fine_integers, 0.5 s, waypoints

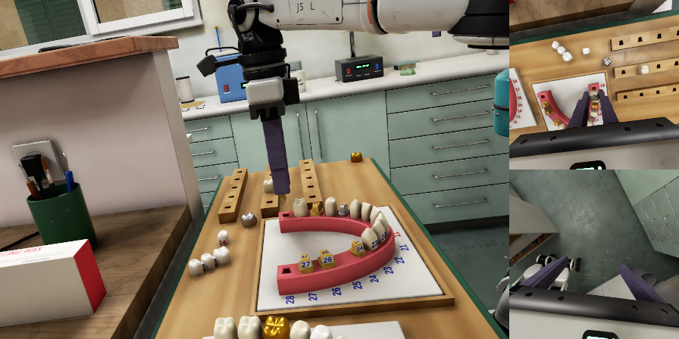R 407 -375 261, 0 0 -100, 0 -100 0, 128. L 293 561 109, 0 0 -100, 66 -75 0, 23. Base. Camera -113 957 322, 72 -62 -31, -68 -72 -16
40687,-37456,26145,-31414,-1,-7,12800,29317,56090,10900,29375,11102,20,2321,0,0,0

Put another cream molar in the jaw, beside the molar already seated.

40686,-37455,26141,-31414,-1,-4,12800,29315,56073,8700,29324,11222,43,1118,-1,0,-3
